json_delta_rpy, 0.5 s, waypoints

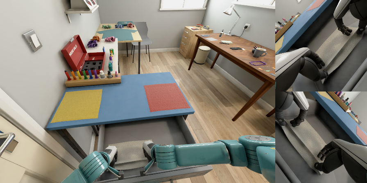R 336 -94 760, -17 0 -99, 97 17 -17, 18, tips 15 30 124, 21 63 125, 4 63 125. L 336 79 760, -18 0 -98, -97 18 17, 18, tips 15 -30 124, 21 -63 125, 4 -63 125. Base. Head -8 42. Camera 143 -12 1392, 73 -10 -67, -14 -99 0

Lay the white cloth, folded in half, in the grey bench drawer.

{"right": {"position": {"x": 0.0, "y": -0.2, "z": -6.5}, "thumb": {"thumb_x": 0.1, "thumb_y": -0.3, "thumb_z": 0.0}, "index": {"index_x": 0.0, "index_y": 0.2, "index_z": -0.1}, "middle": {"middle_x": 0.0, "middle_y": -0.7, "middle_z": -0.3}}, "left": {"position": {"x": -0.1, "y": -0.1, "z": -6.9}, "thumb": {"thumb_x": 0.1, "thumb_y": 0.3, "thumb_z": 0.0}, "index": {"index_x": 0.0, "index_y": -0.6, "index_z": -0.2}, "middle": {"middle_x": -0.2, "middle_y": -0.1, "middle_z": -0.6}}, "base": {"forward": -0.1, "left": 0.0, "turn_left": 0.0}, "head": {"pan": -0.1, "tilt": 0.0}}
